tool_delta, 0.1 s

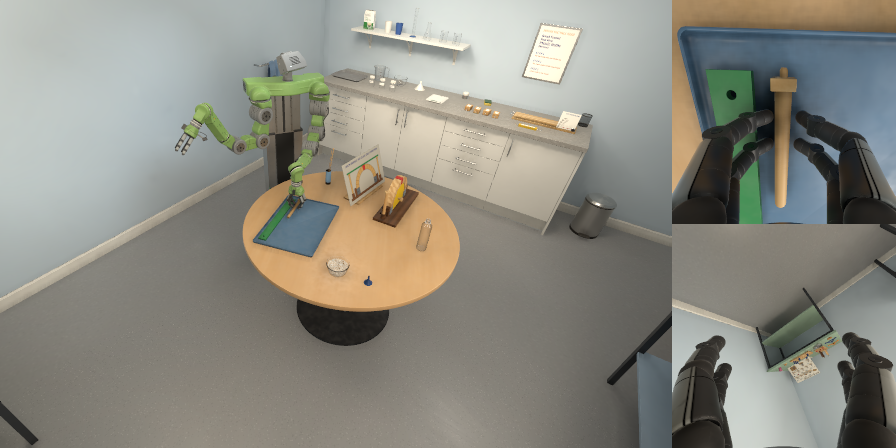R -805 951 1845, -50 71 -50, 38 -34 -86, 126, tips 18 -74 147, 18 74 147, -18 74 147, -18 -74 147. L -172 1310 1882, 0 100 2, 95 0 -30, 24, tips 18 20 147, 18 -20 146, -18 -20 147, -18 20 147. Base. Camera 1332, 3 61 79, 100 -6 0

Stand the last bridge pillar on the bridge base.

R500500500t500500500i500500500m500500500r500500500 L500500500500500500490t500494500i500505500m500505500r500495500 B500500500
